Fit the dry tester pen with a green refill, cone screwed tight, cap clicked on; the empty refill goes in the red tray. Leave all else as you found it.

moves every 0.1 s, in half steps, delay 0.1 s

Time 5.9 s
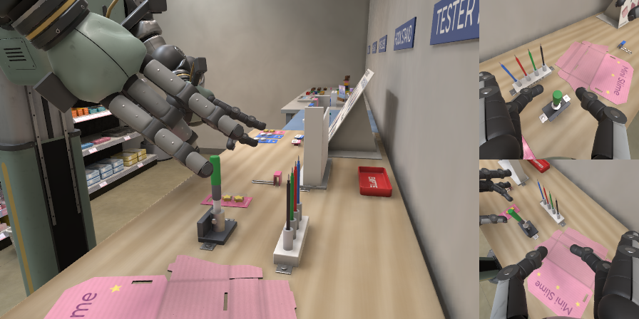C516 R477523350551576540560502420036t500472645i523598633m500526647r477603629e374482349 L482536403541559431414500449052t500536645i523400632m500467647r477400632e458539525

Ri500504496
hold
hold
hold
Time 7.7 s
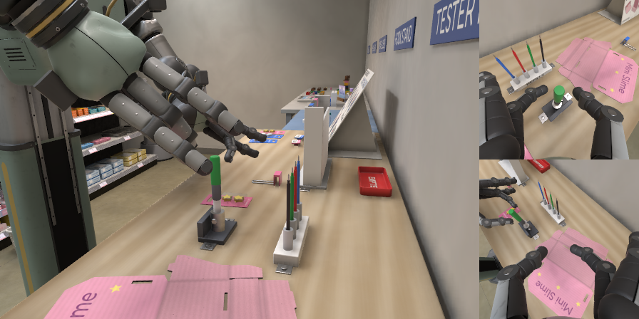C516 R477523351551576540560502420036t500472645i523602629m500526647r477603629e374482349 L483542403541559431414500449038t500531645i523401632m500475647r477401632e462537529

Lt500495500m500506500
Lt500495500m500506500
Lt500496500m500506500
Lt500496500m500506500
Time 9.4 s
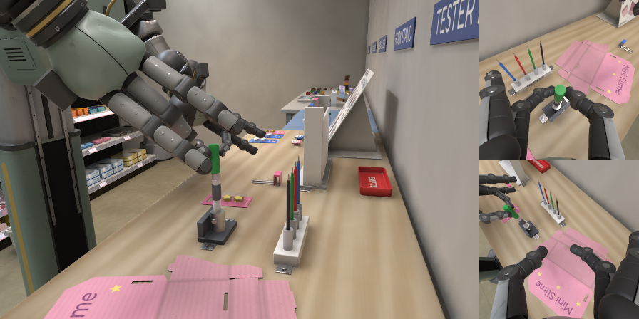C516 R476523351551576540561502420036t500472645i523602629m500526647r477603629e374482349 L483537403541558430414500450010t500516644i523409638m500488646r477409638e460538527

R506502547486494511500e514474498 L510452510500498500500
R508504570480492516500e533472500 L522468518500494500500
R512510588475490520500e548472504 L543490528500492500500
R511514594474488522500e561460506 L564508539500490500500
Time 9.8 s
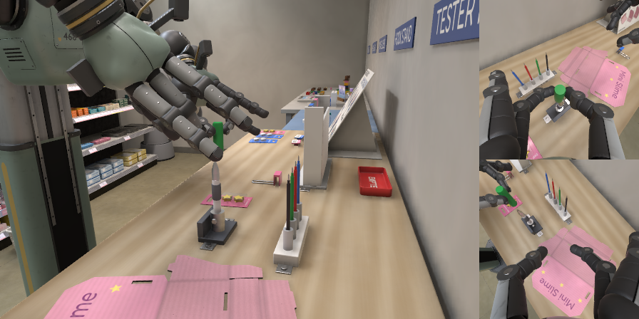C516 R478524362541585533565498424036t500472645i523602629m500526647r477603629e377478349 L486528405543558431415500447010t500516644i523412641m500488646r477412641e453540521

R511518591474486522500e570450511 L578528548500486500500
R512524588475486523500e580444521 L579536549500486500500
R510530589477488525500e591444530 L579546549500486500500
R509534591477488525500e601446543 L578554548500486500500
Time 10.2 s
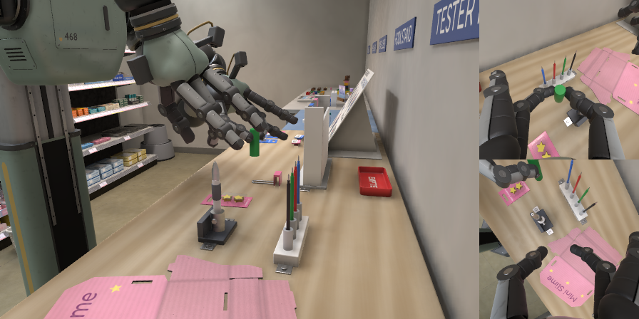C516 R480529381522596518573496432036t500472645i523602629m500526647r477603629e391467351 L503535415549559435420500440010t500516644i523412641m500488646r477412641e458540529

R507536587477486525500e602450553 L574562546499486499500
R508538581478486523500e603452565 L569566544499488499500e525484556
R507532565484490518500e583460562 L564572541500488500500e517486544
R504520543491494511500e554470545 L556570536500490500500e510490531
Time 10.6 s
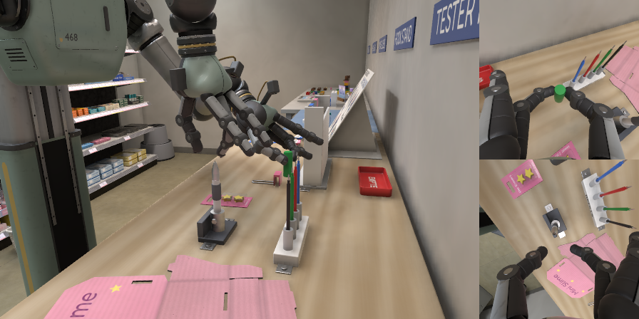C516 R482538399504600503580499440036t500472645i523602629m500526647r477603629e413456363 L520550424555559440427500432010t500516644i523412641m500488646r477412641e464537542

R499510520496498507500e530486526 L537568525500494497500
Re514496512 L518560513500496497500
L505548506
L500536503
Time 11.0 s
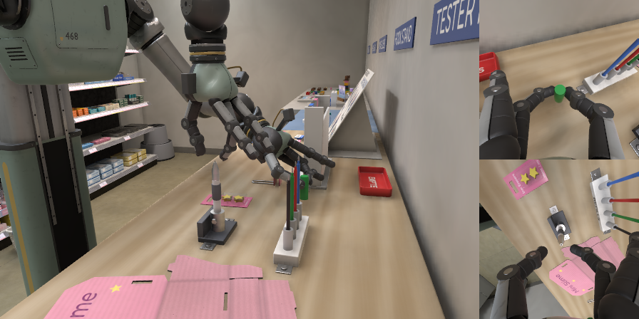C516 R483540403499600499580500441036t500472645i523602629m500526647r477603629e421451369 L528564429558558443430500429010t500516644i523412641m500488646r477412641e465536548

L499522501
L497512503
L496506501
hold
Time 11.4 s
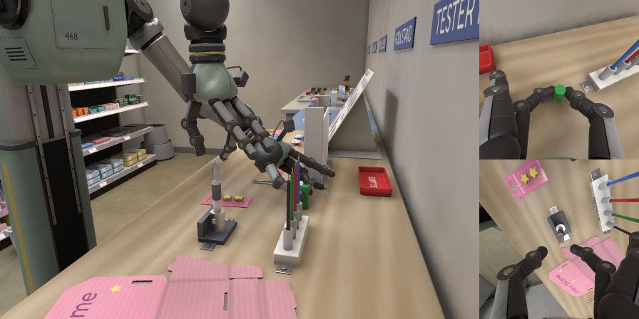C516 R483540403499600500581500441036t500472645i523602629m500526647r477603629e421451369 L528569429558558443430500429010t500516644i523412641m500488646r477412641e464536548

hold
hold
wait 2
R499500499
hold
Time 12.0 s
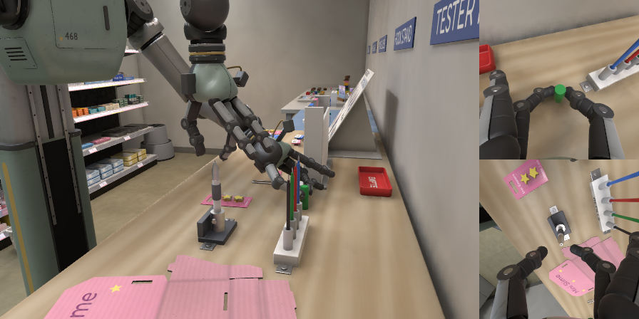C516 R483540403499600500581500441036t500472645i523602629m500526647r477603629e421451369 L528569429558558443430500429010t500516644i523412641m500488646r477412641e464537548

hold
hold
R500508503t500502500m500497500 L499500501t500478489i500499500m500534480r500499500
R500520503t500505500m500495500e504498504 L499498501t500495498m500509497
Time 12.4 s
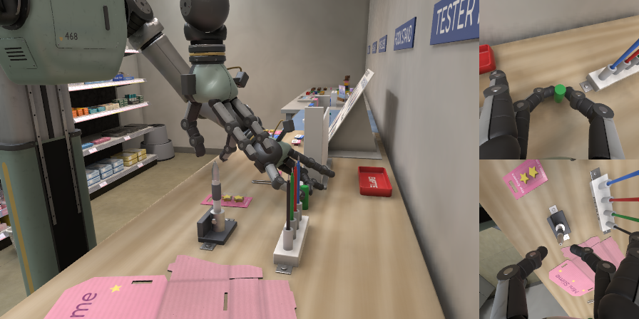C516 R483540402500600500580500441036t500472645i523602629m500526647r477603629e420452369 L528569429558558443430500429010t500516644i523412641m500488646r477412641e464537548

R501528501m500495500e508494509 Lt500501500m500500501
R503530503499500499500t500505500m500495500e511492512 Lm500500499
R500530503t500505500m500495500e514500512 Lt500501500i500502501m500500499r500502501
R500522503t500505500e511504509 L499496501m500500499
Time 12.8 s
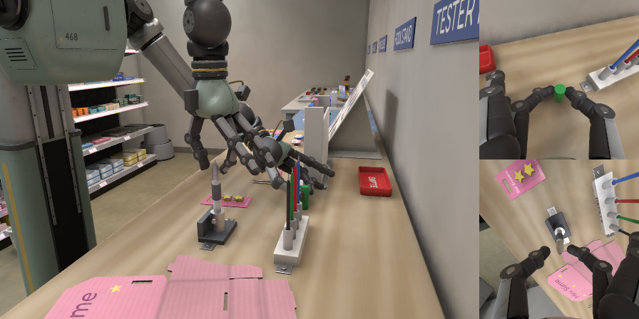C516 R483547402500600499581500441025t500477645i523602629m500520647r477603629e422451370 L528569429558558443430500429015t500518644i523412640m500485646r477412640e464537548

R500512500t500502500m500496499e505498506 L499486501t500503500i500502502m500498500r500502502
Rt500509497i500497503m500485494r500498502e504500504 L499474501t500509500i500494496m500491500r500494496
R497498503t500502500i500501500m500499500r500500499 L499462501t500513500i500488492m500486500r500488492
Rt500505499i500498502m500494498r500499501 L497456500t500510500i500487490m500489500r500487490
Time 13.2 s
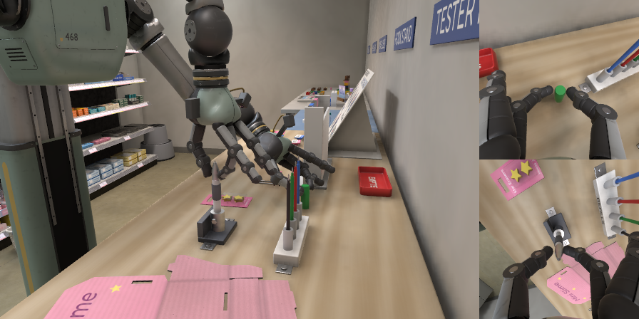C516 R484549402500600499580499441012t500483644i523602630m500512645r477602630e423450371 L528565429558558443430500429025t500523644i523411640m500481646r477411640e464537548

Rt500498501i500501499m500505502r500502498 L497460500t500505501
Rm500505502 L499468501t500501501i500494495r500494495e507494493
Ri500503497 L499482501i500496497r500496497
Rm500502501 L500492500
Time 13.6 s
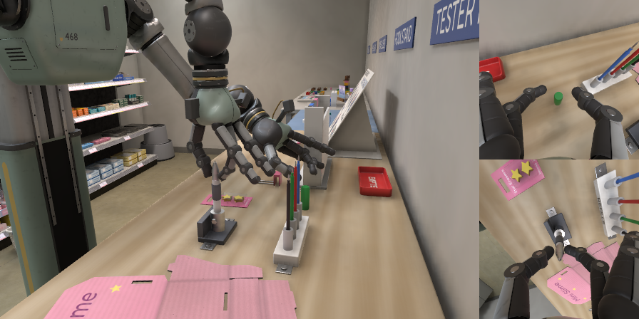C516 R484549402500600499581500441017t500483644i523600632m500517647r477601631e423451371 L528558429558558443430500429040t500530645i523399631m500472646r477399631e465536547

Rm500500499
Ri500504496m500499499 L499498501
Li500499499r500499499
Ri500503497
Rt500502500m500497500r500502498
R500498500500498500500t500504500m500495500
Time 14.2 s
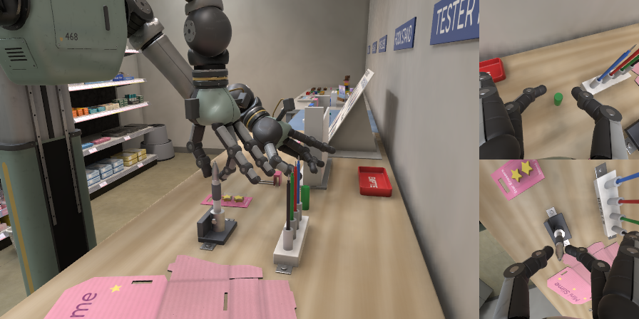C516 R484549402500600499580500441018t500482644i523600632m500517646r477601631e423451371 L528557429558558443430500429040t500530645i523399630m500472646r477399630e465536547

hold
R499498501500498500500t500499500i500503497m500499500r500502498
R499498501500498500500t500507497i500502498m500489495r500501499
R499498501500498500500t500516493i500499501m500476488r500498502
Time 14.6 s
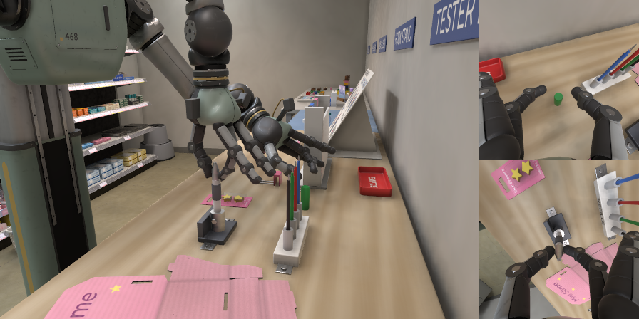C516 R484549402500600499581500442012t500484645i523599632m500514647r477600631e423451371 L528558429558558443430500429040t500530645i523399630m500472646r477399630e465536547

R497498503500480500500t500523489i500496503m500467480r500495504
R496498501500448500500t500522488i500494504m500468480r500493505
R496496498500422500500t500522489i500494505m500468481r500493505
R496496498500404500500t500520490i500493504m500470483r500493505e505478511
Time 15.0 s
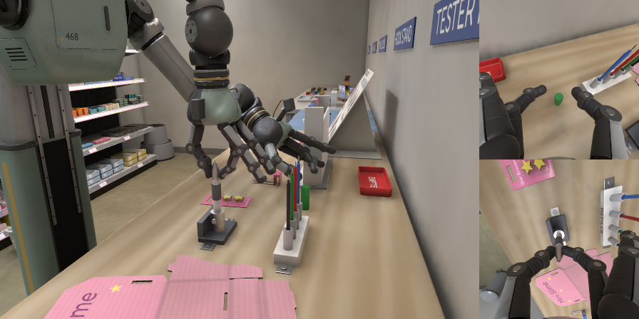C516 R484550403500600500594500466006t500487644i523594636m500511645r477594636e423450371 L528558429558558443430500429040t500530645i523399630m500472646r477399630e465536547

R497498500500396500500i500493504r500493504
R497496500499392499500t500519491i500493504m500471484r500493504
R497496500499396499500i500493504m500472484r500495503e507474516
R499498499499396501500t500518491i500493504r500494503
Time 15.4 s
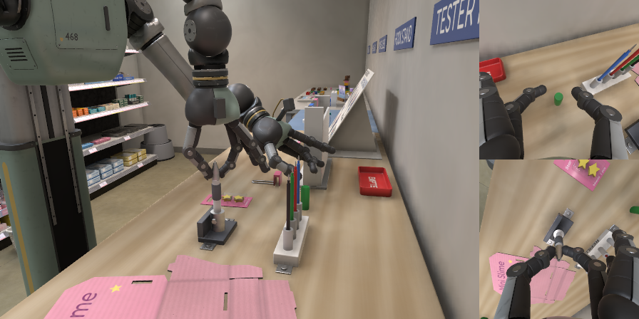C516 R484549402500600499591500542007t500487644i523586641m500511645r477586641e423445373 L528558429558558443430500429040t500530645i523399630m500472646r477399630e465536547

R500496500499394501500i500494503m500473485
R500496500500394500500e504498504
R500498500500396500500t500518492i500497501r500496502e501506499
R500498500500396500500e503506500
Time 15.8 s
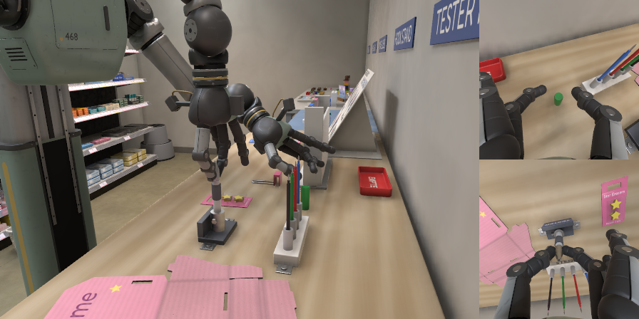C516 R484549402500600499532501595007t500487644i523579644m500511645r477581644e424441375 L528557429558558443430500429040t500530645i523399630m500472646r477399630e465536547

R500496500500394500500e504506502
R501498501500394500500
R500498503500394500500t500517492m500474487e504494507
R500496503500394500500m500475487e503502503
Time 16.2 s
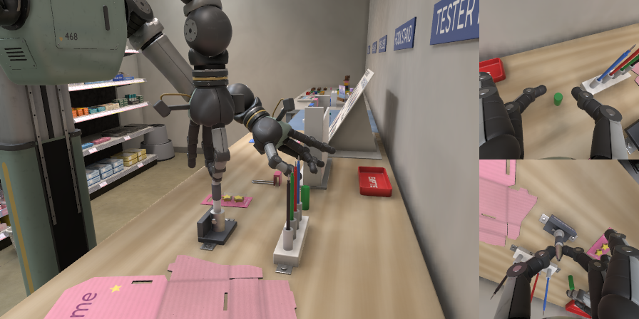C516 R484549402500600499455500589007t500487644i523578645m500511645r477578645e424441375 L528558429558558443430500429040t500530645i523399630m500472646r477399630e465536547

R500498503500394500500t500516492
R500498503500396500500m500476488e503506500
R500496503500392500500t500515493
R498498504500394500500e503506500
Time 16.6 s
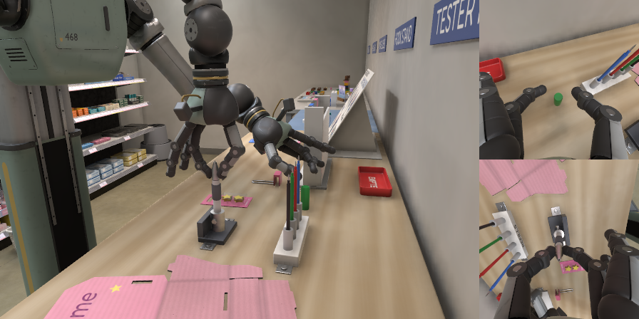C516 R484549402499600499404500529007t500487644i523578645m500511646r477578645e424441375 L528557429558558443430500429040t500530645i523399630m500472646r477399630e465536547

R498498504500394500500
R498498504500396500500m500477488e501506499
R498498504500394500500
R498498504500392500500m500477489e503504500
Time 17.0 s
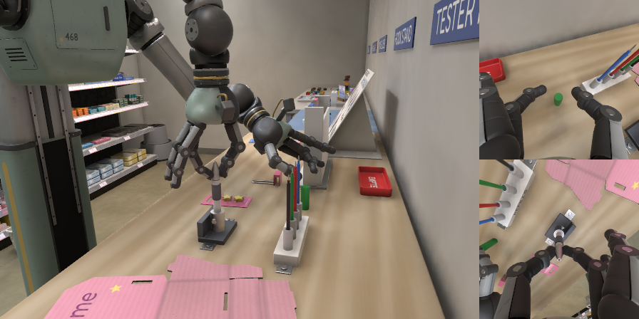C516 R484549402500600499413499451007t500487644i523578645m500511646r477578645e424441375 L528558429558558443430500429040t500530645i523399630m500472646r477399630e465536547

R497498506500394500500
R496498504500396500500e501506499
R497498503500394500500
R497498503501394501500t500514494m500478489
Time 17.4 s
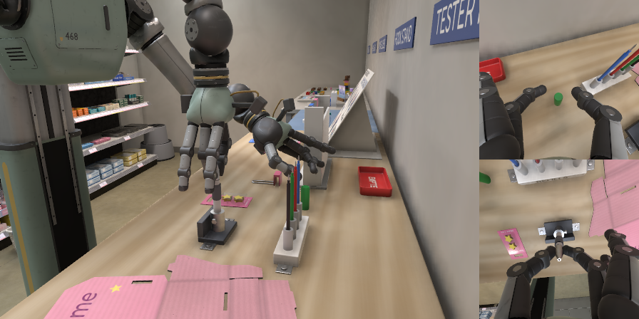C516 R484549402500600499476499403007t500487644i523578645m500512646r477578645e424441375 L528558429558558443430500429040t500530645i523399630m500472646r477399630e465536547

R494498503501400501500
R496498501500406500500
R496498501500428500500
R496498501500466500500
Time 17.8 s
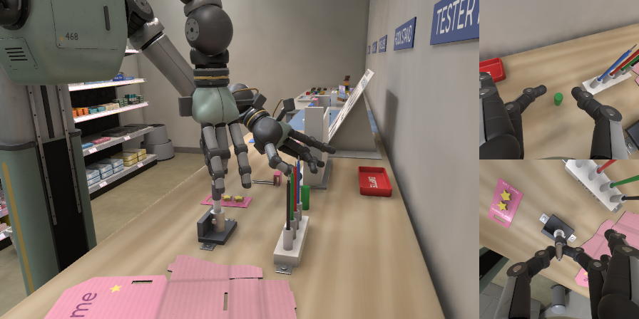C516 R484549402500600499547499412007t500487644i523578645m500512646r477578645e424437377 L528558429558558443430500429040t500530645i523399630m500472646r477399630e465536547

Rt500513494m500479490
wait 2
Rt500506498m500489496
R496498501500502500500t500501500m500499500
R496498501500504500500t500499500m500501500
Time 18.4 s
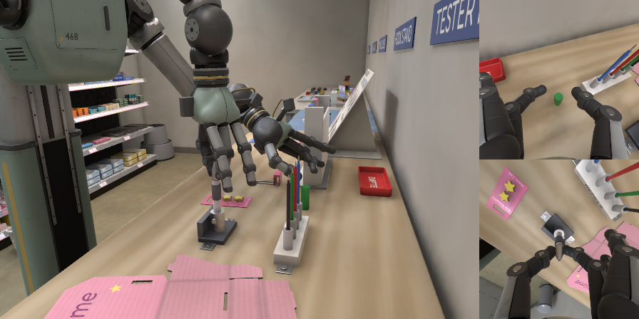C516 R484549402500600499554499416008t500486644i523578645m500512646r477578645e424436378 L528558429558558443430500429040t500530645i523399630m500472646r477399630e465536547

R497498500500508500500
R497498500500522500500t500499499m500500499
R499498501500540500500t500499499
R499500501500570500500t500497500m500501500
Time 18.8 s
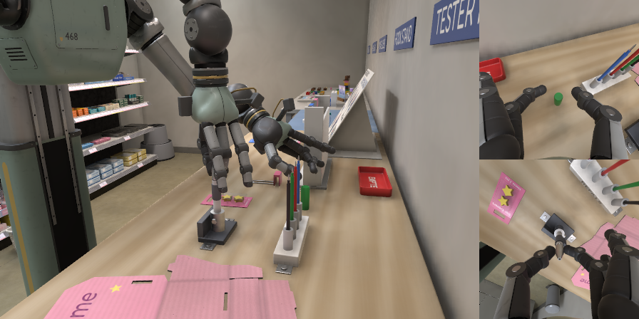C516 R484549402500600499543499410012t500485644i523578645m500514646r477578645e424437378 L528558429558558443430500429040t500530645i523399630m500472646r477399630e465536547

R499498501500594500500t500497500m500501500
R497498500500606500500t500498500
R499498501499608499500t500500501
R499498501500610500500t500500501i500511494m500501500r500511494
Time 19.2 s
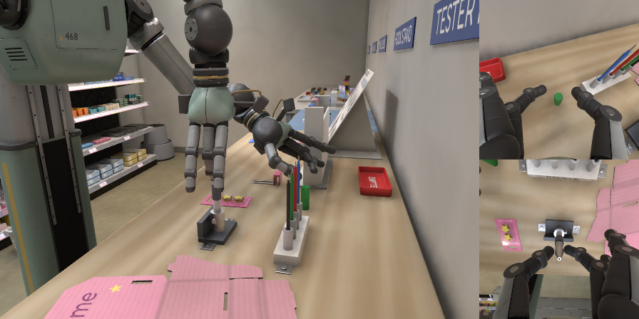C516 R484549402500600499474499403015t500482644i523578645m500515646r477578645e424442375 L528558429558558443430500429040t500530645i523399630m500472646r477399630e465536547

R499498501500608500500t500499500i500514492m500502500r500514492
R499498501499608499500t500499500i500514492r500518489e500520494
R499500501499610499500i500512492r500513491
R499498501500608500500i500509493r500510492
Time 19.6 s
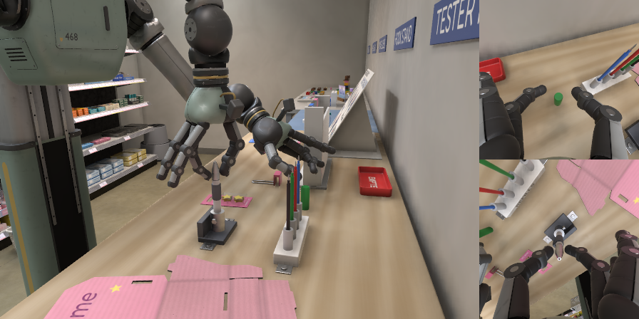C516 R484549402500600499411499454017t500482645i523592637m500517646r477594636e423447372 L528558429558558443430500429040t500530645i523399630m500472646r477399630e465536547

R497498500500608500500i500508494r500506495e503518497
R499498501500610500500t500499500r500504496e503498503
R499498501501606499500i500504497
R499498501499608499500r500501499e503498503
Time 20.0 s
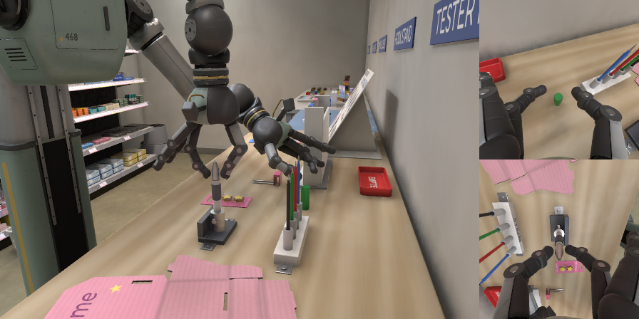C516 R484549402500600499406500534018t500481645i523601630m500517646r477601630e423450371 L528558429558558443430500429040t500530645i523399630m500472646r477399630e465536547

R497500500500608500500
R500498503500608500500i500501499e504498504
R497500503500608500500e504498504
R499496501500608500500e501500501
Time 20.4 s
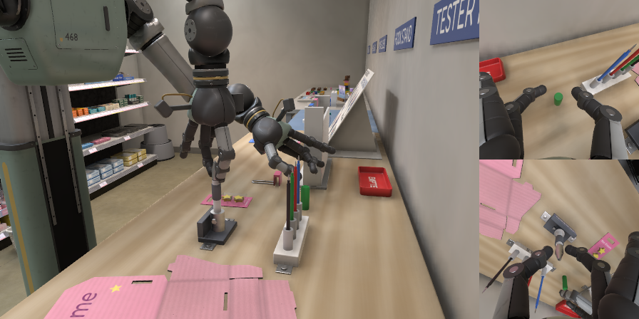C516 R484549402500600499461501592019t500481645i523602629m500517646r477602629e423450371 L528558429558558443430500429040t500530645i523399630m500472646r477399630e465536547

R497498500500610500500e503498503
R497498500500610500500
R499498501500608500500e503498503
R499500501500608500500
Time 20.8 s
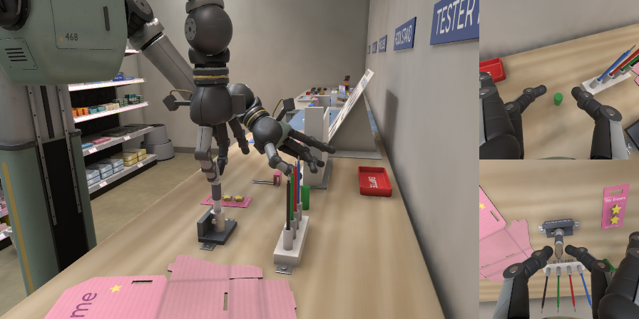C516 R484549402500600499542501591019t500481645i523603629m500517646r477602629e423450371 L528557429558558443430500429040t500530645i523399630m500472646r477399630e465536547

R500496503499608499500e503498503
R496498501500608500500e503498503
R497498503501610499500e500500500
R497500500500608500500e501500501
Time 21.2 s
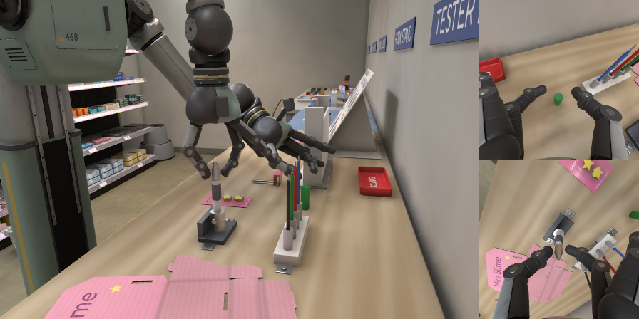C516 R484549402500600499595501530019t500481645i523603629m500517646r477602629e423449371 L528557429558558443430500429040t500530645i523399630m500472646r477399630e465536547

R497498500500608500500
R499498501499602499500e504518499
R499500501500592500500
R499498501500556500500
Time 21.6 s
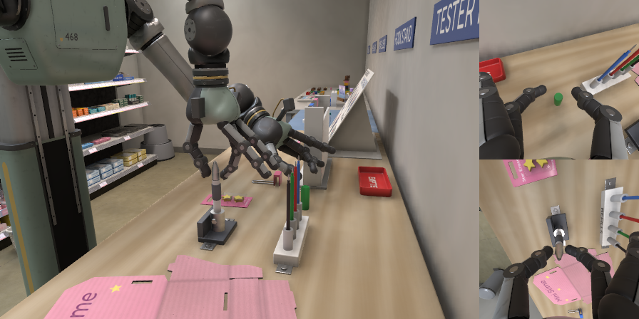C516 R484549402500600499588500453019t500481645i523603629m500517646r477602629e423451371 L528557429558558443430500429040t500530645i523399630m500472646r477399630e465536547

R499498501500518500500
hold
hold
R497498503t500501500m500499500
Rt500504500m500496500
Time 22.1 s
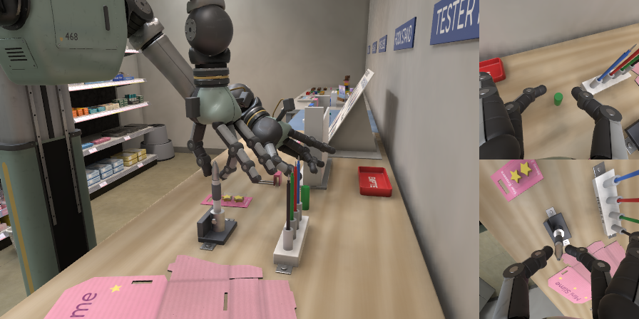C516 R484549402499600499580500439019t500481645i523603629m500517646r477602629e423453370 L528558429558558443430500429040t500530645i523399630m500472646r477399630e465536547

R496500501499498499500
Rt500504500m500496500
R499498501500498500500t500503499i500499501m500495498
R499498501500492500500t500510496i500496504m500483493r500495504
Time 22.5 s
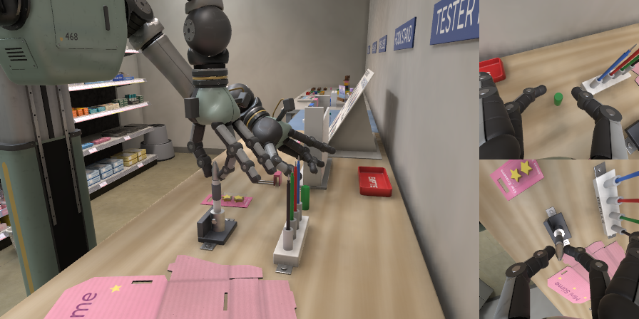C516 R484549402500600499580499440012t500485645i523603629m500514647r477602629e422453370 L528558429558558443430500429040t500530645i523399630m500472646r477399630e465536547

R497498503500464500500t500516492i500494505m500474486r500494505
R497498503500434500500t500517492i500494505m500474486r500494505e504484507
R496498501500412500500i500494505r500494505
R497496503500400500500t500516493i500494505m500474487r500494505
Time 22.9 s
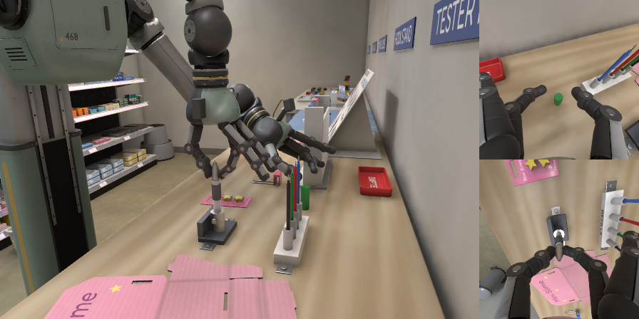C516 R484549402500600499596500472007t500487644i523597634m500511645r477597634e423451371 L528558429558558443430500429040t500530645i523399630m500472646r477399630e465536547

R497496503499394501500t500517492i500493505r500493505e507478513
R499498501499394501500r500493504
R499496501500394500500t500516493r500494504e507478513
R499496501501392501500i500496503m500476487r500494504
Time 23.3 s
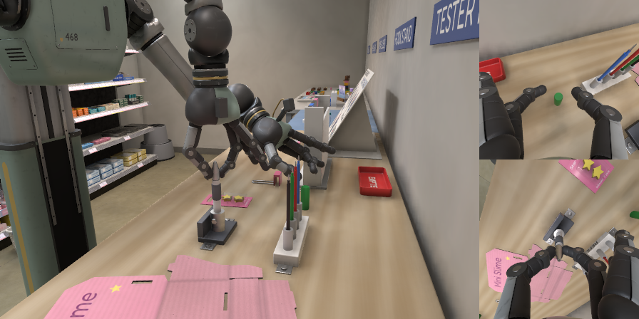C516 R484549402500600499587501549007t500487644i523590639m500511645r477588640e423447372 L528558429558558443430500429040t500530645i523399630m500472646r477399630e465536547

R499498501500394500500t500515493i500495503m500476488r500494504e507476516
R499498501500394500500i500496502m500478489r500497502
R497498503500394500500t500514494i500499500m500479490e504494507
R497498503500394500500i500499500r500501499
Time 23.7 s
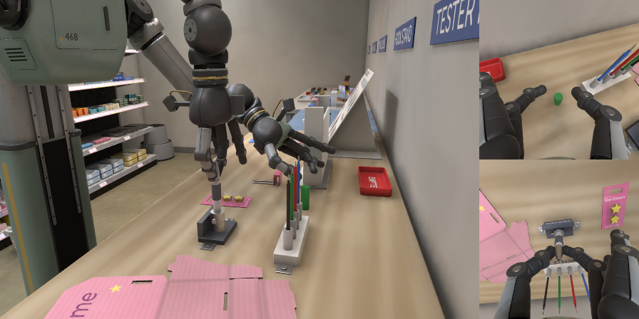C516 R484549402500600499525501597007t500486644i523585642m500511645r477583643e424441375 L528558429558558443430500429040t500530645i523399630m500472646r477399630e465536547

R499498501500392500500i500497502m500480490r500502499e504506502
R499498501499394501500t500513494i500495502m500481491r500501499
R497498503500394500500e504506502
R497496503500392500500i500498501
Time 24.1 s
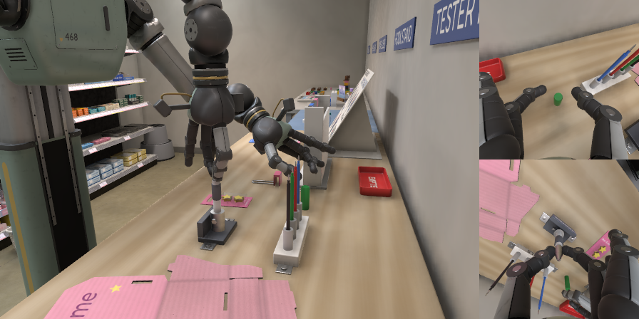C516 R484549402499600499448500585007t500486644i523581644m500511645r477585643e424441375 L528557429558558443430500429040t500530645i523399630m500472646r477399630e465536547

R497498503500394500500i500497501r500498501e503506500
R498498504499394499500
R497498503500394500500e503506500
R497498503500394500500
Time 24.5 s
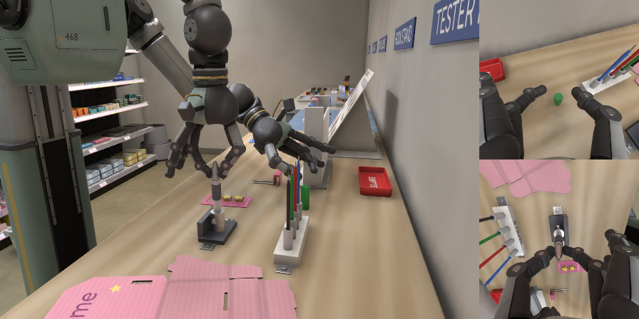C516 R484549402500600499402500520007t500486644i523578645m500511645r477583643e424441375 L528558429558558443430500429040t500530645i523399630m500472646r477399630e465536547

R497498503500394500500e504506502
R497496503500392500500
R497498503500394500500e504506502
R498498504500394500500
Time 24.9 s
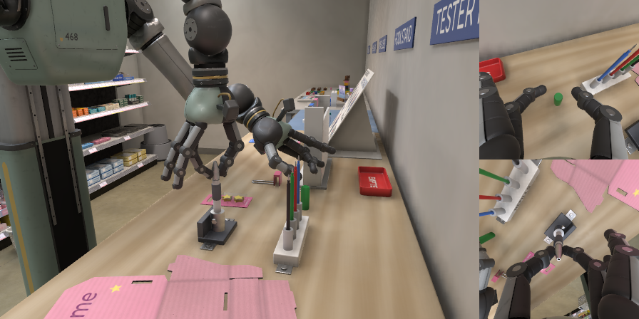C516 R484549402500600499417499444007t500486644i523577645m500511645r477583643e424441375 L528558429558558443430500429040t500530645i523399630m500472646r477399630e465536547

R498498504500394500500e504506502
R497498503500394500500e503506500
R497498503500392500500
R497498503500396500500
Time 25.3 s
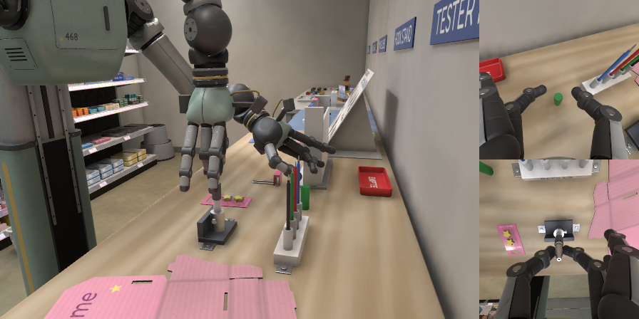C516 R484549402500600499484499401007t500486644i523577645m500511646r477583643e424441375 L528558429558558443430500429040t500530645i523399630m500472646r477399630e465536547

R497498503500402500500
R497498503500414500500
R496498504500446500500
hold
